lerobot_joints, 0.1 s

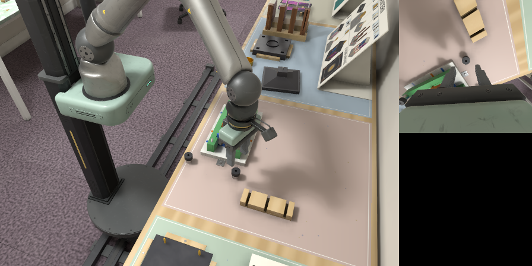R joints -2 39 -30 96 24 52 -13, 556 -182 92, 0 0 -100, -41 -91 0, 46. Torso joints 534. Camera 661 -758 754, -25 66 -71, 94 33 -2
{"j1.pos": -2.2, "j2.pos": 38.9, "j3.pos": -30.3, "j4.pos": 95.7, "j5.pos": 23.8, "j6.pos": 51.9, "j7.pos": -13.3, "grip.pos": 42, "t1.pos": 533.9}

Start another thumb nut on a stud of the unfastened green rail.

{"j1.pos": -1.5, "j2.pos": 40.3, "j3.pos": -29.6, "j4.pos": 96.1, "j5.pos": 24.7, "j6.pos": 50.1, "j7.pos": -18.2, "grip.pos": 42, "t1.pos": 533.4}
